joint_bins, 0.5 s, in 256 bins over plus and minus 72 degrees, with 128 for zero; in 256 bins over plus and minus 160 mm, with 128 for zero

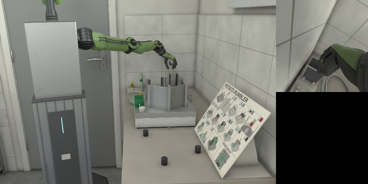R joints 55 61 18 -57 59, 375 -840 950, 11 -12 -99, -24 -97 9, 22, tips 15 28 125, 24 65 125, 6 65 125, -10 40 66. Torso joints 685. Base. Camera -1435 -57 1360, 92 -26 -30, -28 -96 -2

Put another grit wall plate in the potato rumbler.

127 128 129 126 129 59 128 128 128 128 128 128 128 128 128 128 128 128 120 128 128 128
